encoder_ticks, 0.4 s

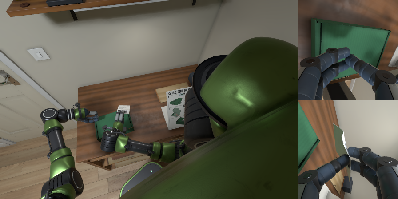R joints -39 -10 110 -37 -95 78, 467 -164 984, 69 -68 -23, 19 -14 97, 0, tips 0 -5 143, 12 7 146, -12 6 144. L joints -9 26 65 70 -98 88, 567 -28 946, -14 -48 -87, -25 -83 50, 0, tips 0 4 144, 12 -6 146, -12 -4 146. Torso joints 717. Base. Head -41 57. Camera 86 -46 1709, 40 -36 -84, -66 -75 0
1600,1933,3300,1630,962,2937,0,0,-5,143,12,7,146,-12,6,144,1947,2343,2787,2841,938,3049,0,0,4,144,12,-6,146,-12,-4,146,717,0,0,2048,1578,2700

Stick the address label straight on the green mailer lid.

1472,1944,3251,1602,1025,2957,0,0,5,138,12,-7,139,-12,-8,136,1947,2343,2786,2841,938,3049,0,0,3,144,12,-5,146,-12,-3,146,717,0,0,2048,1578,2700
